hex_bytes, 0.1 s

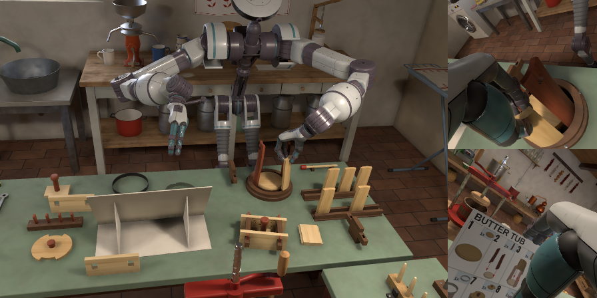R -134 809 1273, -7 91 -40, 1 -40 -92, 119, tips 21 -14 152, 30 130 154, 6 130 155. L 322 925 1410, 2 100 -4, 83 -4 -56, 8, tips 21 -43 153, 33 -71 155, 9 -71 155. Base. Camera 1121, 3 54 84, 100 -5 0

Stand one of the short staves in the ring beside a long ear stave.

8008008008008008000008008008008008008008008008007FD7D77F57F37E78BBFFF800800800800800800800800800800800800
